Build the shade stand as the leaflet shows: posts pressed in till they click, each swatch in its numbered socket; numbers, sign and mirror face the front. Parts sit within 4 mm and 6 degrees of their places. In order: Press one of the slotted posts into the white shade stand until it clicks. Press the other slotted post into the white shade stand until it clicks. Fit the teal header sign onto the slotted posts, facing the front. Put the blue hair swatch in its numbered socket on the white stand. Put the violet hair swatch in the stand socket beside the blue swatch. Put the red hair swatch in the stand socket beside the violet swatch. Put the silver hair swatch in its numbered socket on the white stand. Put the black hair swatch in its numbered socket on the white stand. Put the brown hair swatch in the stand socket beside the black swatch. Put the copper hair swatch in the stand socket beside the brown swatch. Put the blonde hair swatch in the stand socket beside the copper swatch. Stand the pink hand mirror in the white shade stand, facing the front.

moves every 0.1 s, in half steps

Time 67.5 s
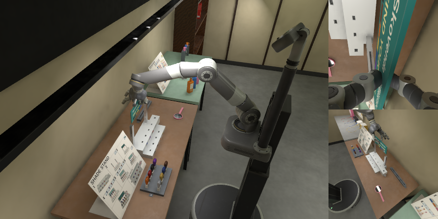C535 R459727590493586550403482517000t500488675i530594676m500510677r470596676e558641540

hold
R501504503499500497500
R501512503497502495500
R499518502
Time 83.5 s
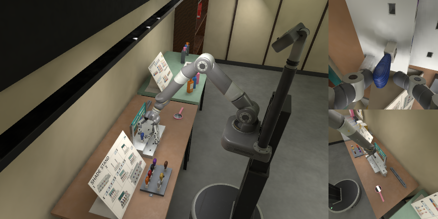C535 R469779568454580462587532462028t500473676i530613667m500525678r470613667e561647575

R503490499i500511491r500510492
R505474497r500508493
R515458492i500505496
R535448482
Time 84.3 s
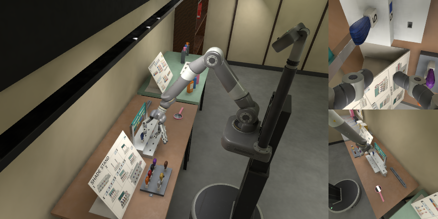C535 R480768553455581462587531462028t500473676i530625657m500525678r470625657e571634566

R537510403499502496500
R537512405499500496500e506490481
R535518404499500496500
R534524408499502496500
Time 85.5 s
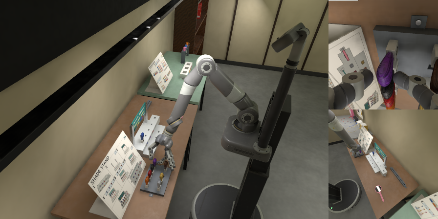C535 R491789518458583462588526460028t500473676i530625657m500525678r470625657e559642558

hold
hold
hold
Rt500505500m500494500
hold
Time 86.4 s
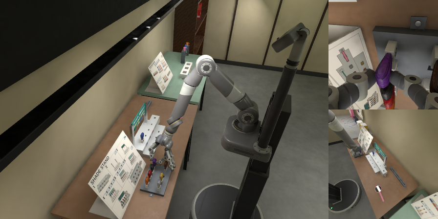C535 R491789518458583462588526460016t500479676i530625657m500518679r470625657e559642557

Rt500506497i500495504m500488495r500495504
Rt500510496i500493506m500482492r500493506
R500492500t500511495i500492506r500492506
R500476500t500512496i500492506m500482493r500492506
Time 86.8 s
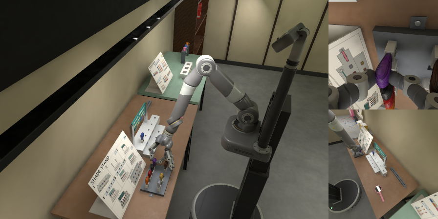C535 R491789518458583462588526460014t500479675i530618663m500517678r470618662e559642557

R504456501i500492506r500492506
R513438504i500492505r500492505
R510438522i500492505m500481492r500492505e552460521
R496456551i500492505r500492505e537474510
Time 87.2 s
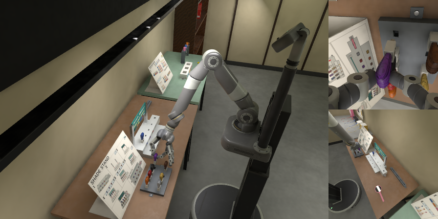C535 R493777520458583462588527460014t500480675i530608669m500517678r470608669e569634561

R483472572500498500500i500492505r500492505e521486507
R476480587i500492505r500492505
R477484598499498502500
R475488603
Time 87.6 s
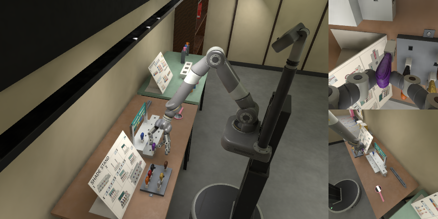C535 R489772539458582462588527461014t500480675i530599675m500517678r470599675e572632564

R475492603501498503500
R473494603501498503500i500501499
R474494601
R475496603501500503500
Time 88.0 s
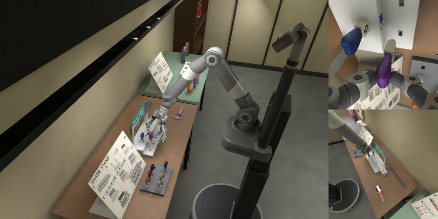C535 R483770562457582462588528462014t500480675i530598675m500517678r470598676e571636570

R474498601501498503500i500498501
R471502590
R470510572501500503500
R471518545
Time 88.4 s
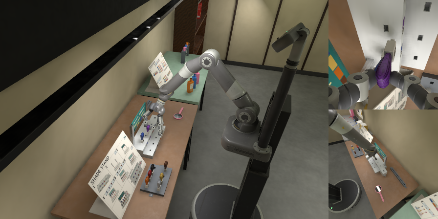C535 R477771582457582462588530464014t500480675i530597676m500517678r470598676e567642577

R475520519
R484512505
hold
hold
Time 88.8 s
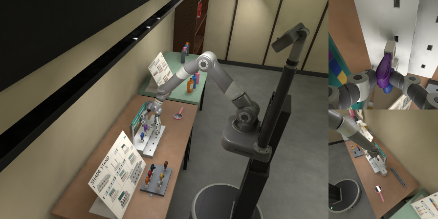C535 R473773584456582462588530463014t500480675i530597676m500517678r470598676e564646579

R503500499
hold
R500504500499498497500
R502508501
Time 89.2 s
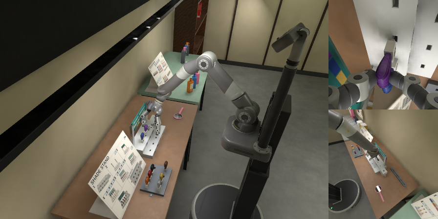C535 R474774584457582461588529464014t500480675i530597676m500517678r470598676e564646579

R502514501
R500516500
R501516498
R501516498
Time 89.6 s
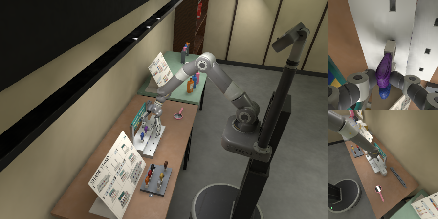C535 R474777584458582461589529464014t500480675i530597676m500517678r470598676e563648580

R500510500
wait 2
Rt500508497m500485494
Rt500503499m500495498
Rt500499500m500501500
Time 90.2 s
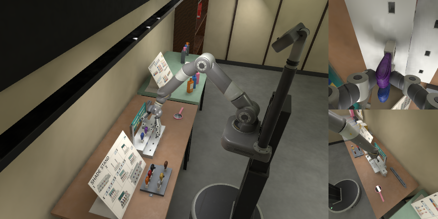C535 R474778584457582461589529464015t500480675i530597676m500518679r470598676e562649581

Rt500498500m500502500
R500502500t500497500m500503500
Rt500496500m500504500
Rt500493500i500514492m500506500r500513492
Rt500495500i500517490r500520487
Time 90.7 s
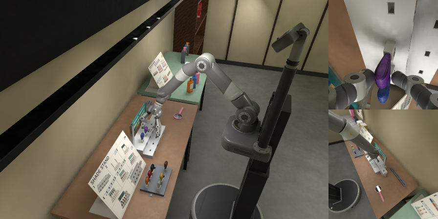C535 R474779584458582461589529464025t500475676i530600674m500523679r470601674e562649581

Rt500498500i500516490m500502499r500519487
Ri500514490r500514490
R500496500i500511491r500508493
R503482499i500508493r500505496
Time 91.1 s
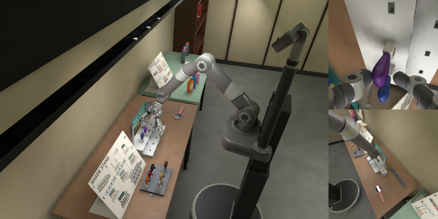C535 R474778584458582461589529464029t500472676i530621661m500525678r470621660e562649581

R509466497i500504496r500503497
R526452485i500503497
R539448469
R533466437r500505496
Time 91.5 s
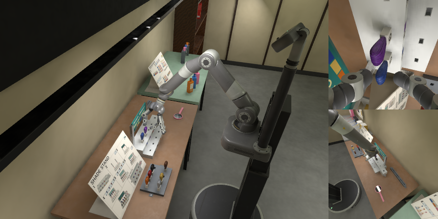C535 R479769581457582461589529464029t500473676i530619662m500525678r470620661e568640576

R519488409499500497500i500503497r500505496
R508502396i500503497
R508504396i500506494
R510502396501500498500
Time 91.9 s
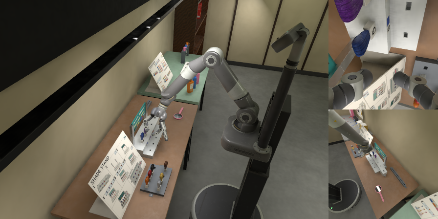C535 R482768559458582461589528464029t500473676i530618663m500525678r470625657e571635568

R510502398e503488470
R506504397499502497500
R508506397
R508508396
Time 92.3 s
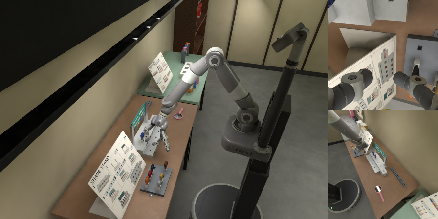C535 R484769536459582461589527462029t500473676i530619662m500525678r470625657e571632560

R508510397
R508510397499502497500
R508514397
R508518397
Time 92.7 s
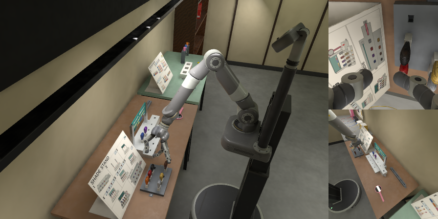C535 R485771513459583461589526461029t500473676i530619662m500525678r470625657e568633554

R508524404
R505530426
R503536446
R497540463500502500500
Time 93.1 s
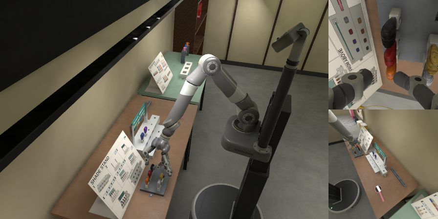C535 R486778495460583461589525461029t500473676i530619662m500525678r470625657e562638547

R490544486
R489544503500500500500
R491538508
R497526503
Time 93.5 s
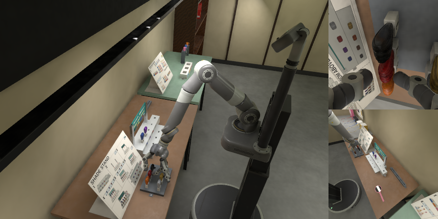C535 R484788494460583462589525461029t500473676i530619662m500525678r470625657e556644540

R500510500
hold
hold
hold
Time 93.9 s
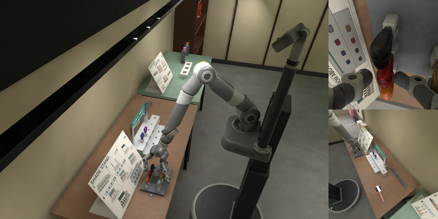C535 R484789494459583462589525461029t500473676i530619662m500525678r470625657e555645539

Rt500505500m500496500
hold
Rm500496500
R500500500t500504500m500496500
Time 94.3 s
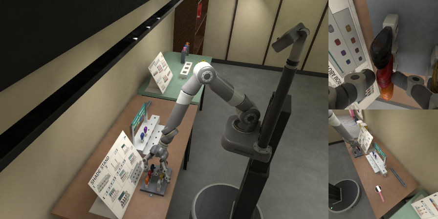C535 R484789494459583462589525461021t500477676i530619662m500521678r470625657e555644539

Rt500504500m500496500
Rt500504500m500496500
Rt500501499m500498499r500499500
Rt500505498i500503497m500491497r500497503
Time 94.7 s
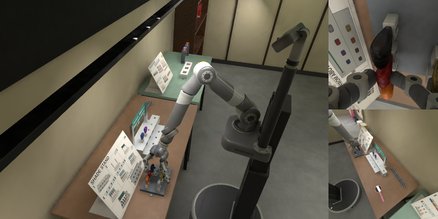C535 R484789494459583462589525461017t500479676i530619662m500519678r470624657e555644539

Rt500509497i500499501m500485494r500493506
Rt500510496i500496503m500483493r500493506
R500492500t500511496i500494504r500490508
R502478501i500494504r500493505
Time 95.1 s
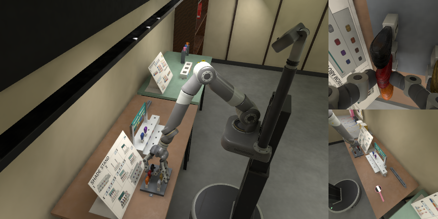C535 R484789494460583462589525461014t500480675i530614666m500518677r470614666e555644539

R507458498i500492505m500483494r500496503
R518440497499498502500i500492505r500498501
R525424502501496504500i500492505
R527412515501492511500i500493504m500483493
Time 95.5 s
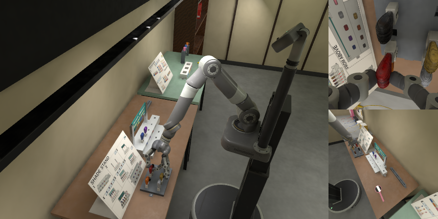C535 R487776494458582461589527462014t500480675i530605672m500518678r470608670e564636544

R524408531501490515500i500495503r500496502
R521412547501492515500i500496502r500495503
R516422562502496513500r500494503
R510430575501500511500
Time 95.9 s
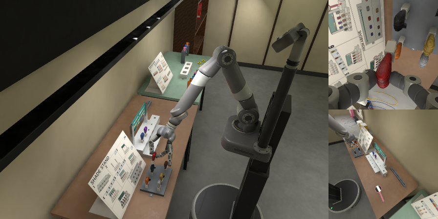C535 R492756504451578461587538467014t500480675i530599675m500518678r470603673e582623548

R505440582501502511500i500498501r500496502
R501450589501504509500r500495502
R499460596500506506500
R495468601498508506500
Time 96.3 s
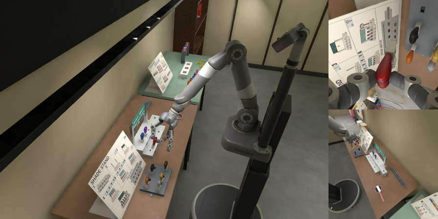C535 R492745524445575463583544465014t500480675i530598676m500518678r470597675e595618551

R491476600499508504500r500497501
R488484601499508502500
R488492603500508500500
R488500603500506500500
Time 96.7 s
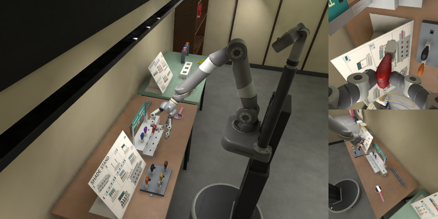C535 R490741546441573466580545460014t500480675i530597676m500518678r470594676e597618556

R486508603498504499500
R484514602499504497500
R484522602499504496500
R485528600499502496500
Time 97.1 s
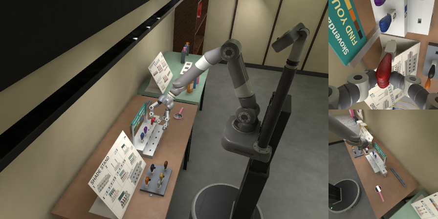C535 R487744569442574466580543457014t500480675i530597676m500518678r470594676e590622564

R485538594500500494500
R486548590501500492500
R486560582501496492500
R488572572499494489500
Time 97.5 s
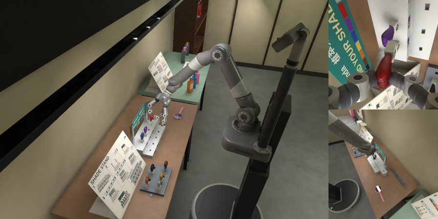C535 R484755589447577465583538459014t500480675i530597676m500518678r470594676e580631576

R487576561500492487500
R483574545499492489500
R481562527500494494500
R477540518
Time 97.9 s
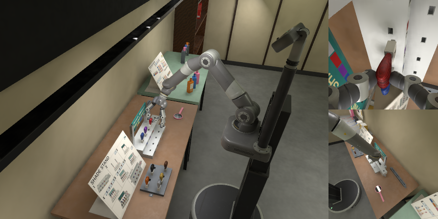C535 R481771600456581461588530464014t500480675i530597676m500518678r470594676e568646585

R478520510
hold
hold
hold
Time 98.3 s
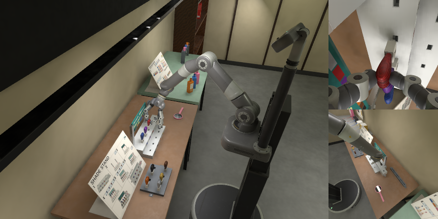C535 R478773601456581461588530464014t500480675i530597676m500518678r470594676e566649586

hold
R500504500501500498500
R502508501501498496500
R502512501
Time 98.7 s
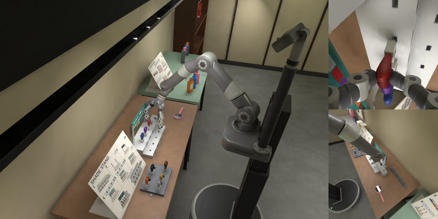C535 R478774601457582462589529464014t500480675i530597676m500518678r470594676e565649585

R500516500
R500518500
R500516500
R500510500
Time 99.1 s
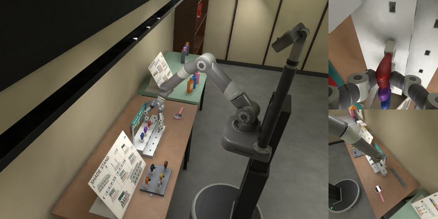C535 R478778601458582462589529465014t500480675i530597676m500518678r470594676e564651586

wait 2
Rt500507498m500487495
Rt500502499m500495498
Rt500499500m500501500
Rt500498500m500502500
Rt500497500m500503500
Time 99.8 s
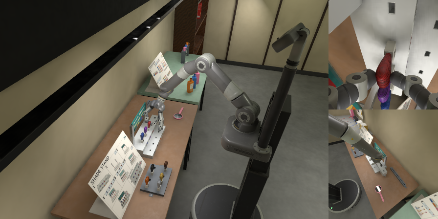C535 R478778601458582462589529464017t500479675i530597676m500519678r470594676e564652586

Rt500496500m500504500
Rt500495500i500513492m500505500r500514493
R500500500i500516490r500517491
Ri500516490r500517490
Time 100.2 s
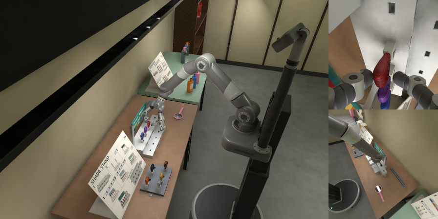C535 R478778601458582462589529464027t500474676i530610668m500525678r470608669e564652587

Ri500515489r500516489
R500498500i500512491r500513490
R503482499r500509492
R508466496i500504497r500505496
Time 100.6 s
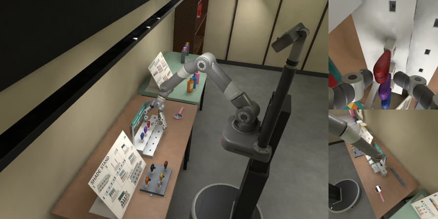C535 R479776601457582462589529464029t500473675i530624658m500525678r470622659e564651586

R526452485r500503498
R541450469
R536466440498500499500i500501499
R524486411496500501500
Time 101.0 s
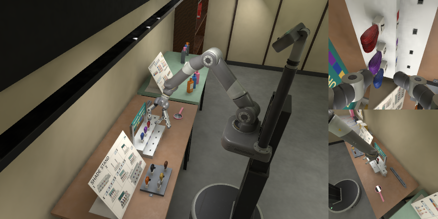C535 R486767591457582461588529464029t500473675i530623659m500525678r470625657e571640580

R514500397493500502500i500502498
R514502397493502502500
R516502398494502500500
R516502398494502500500
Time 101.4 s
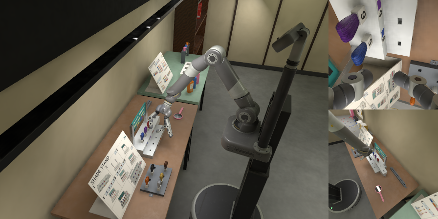C535 R489768568455579458587529461029t500473675i530623659m500525678r470625657e574635573

R513504399493502502500e511486487
R513502399493502502500
R515504400493500502500
R516504398493500502500i500503497
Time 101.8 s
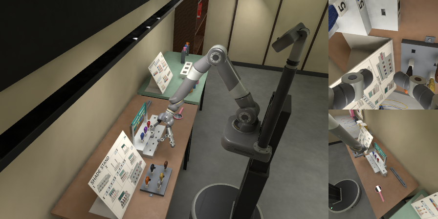C535 R492768548454577455587528459029t500473675i530623659m500525678r470625657e576632570

R514504397493502502500
R514504397493502502500
R516506398493500502500
R516508398494500500500
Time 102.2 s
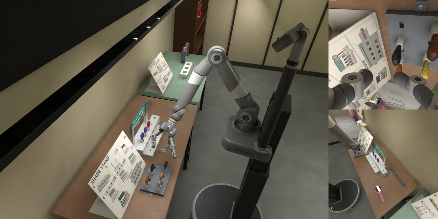C535 R495770522452573452586527456029t500473675i530622659m500525678r470625657e574631565

R513510399494502500500
R513510399493502502500
R516510398493502502500
R515514400493502502500
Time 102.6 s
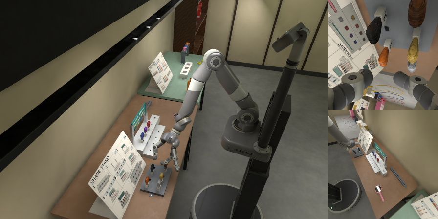C535 R499772499451571449585525453029t500473675i530622659m500525678r470625657e569633555

R515518400493502502500
R512524405493502502500
R509532419493502502500
R505540439
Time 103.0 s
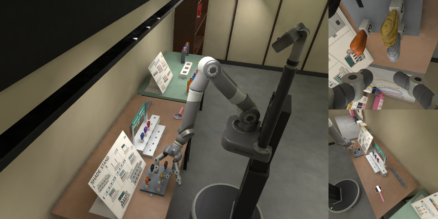C535 R501778479449567446584524451029t500473675i530622659m500525678r470625657e561638542

R497548472
R490550497
R492540506
R497530503
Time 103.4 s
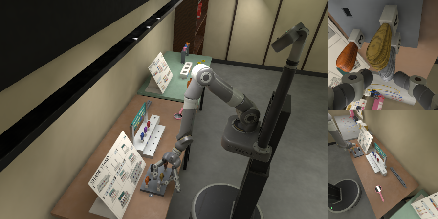C535 R499788478449567446584524451029t500473675i530622659m500525678r470625657e553647538

R500516500
hold
R501500503
hold
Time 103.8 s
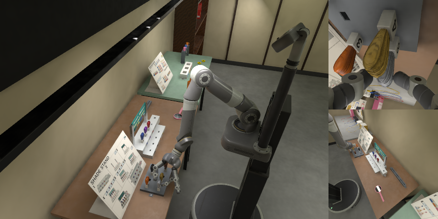C535 R499790478449567446584524451029t500473675i530622659m500525678r470625657e552649537

hold
hold
Rt500504500i500502498m500495500
hold
Rt500504500m500495500
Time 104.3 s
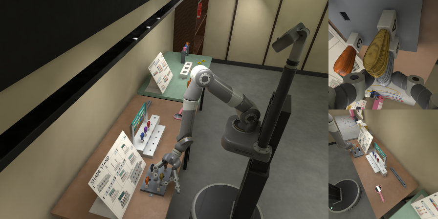C535 R499790478449567446584524451022t500476675i530621660m500521678r470625657e552648537

Rt500504500i500503497m500495500
Rt500504500m500495500
Rt500501500m500499500
Rt500503499i500503498m500494497r500499501
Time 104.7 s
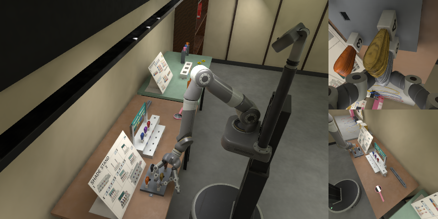C535 R499790478449567446584524451018t500478676i530621660m500519679r470624657e552648537

Rt500507497i500499501m500487494r500496504
Rt500510496i500494505m500482493r500491507
Ri500492506r500491507
R500490500t500510497i500491507r500492506
